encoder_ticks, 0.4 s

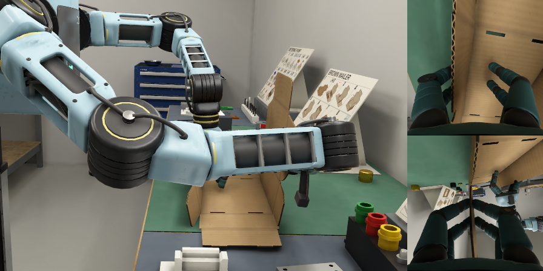R joints 49 35 -43 64 -59 80 12, 550 -117 130, -6 93 -35, -99 -2 12, 0, tips 19 -12 128, 19 1 125, -19 4 126, -19 -8 127. L joints 94 24 -115 106 -97 66 86, 418 54 23, 6 0 -100, 100 5 6, 45, tips 19 31 131, 19 -31 131, -19 -33 131, -19 31 131. Torso joints 734. Base. Camera 313 -927 357, 9 97 -22, 100 -8 4
2601,2447,1555,2776,1379,2960,2185,0,19,-12,128,19,1,125,-19,4,126,-19,-8,127,3115,2326,741,3251,943,2800,3025,45,19,31,131,19,-31,131,-19,-33,131,-19,31,131,734,0,0,2048

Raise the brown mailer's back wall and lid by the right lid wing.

2603,2447,1553,2777,1377,2960,2186,0,19,8,118,19,-25,102,-19,-24,104,-19,21,106,3147,2322,706,3329,858,2787,3134,31,19,23,131,19,-23,131,-19,-24,131,-19,23,131,733,0,0,2048
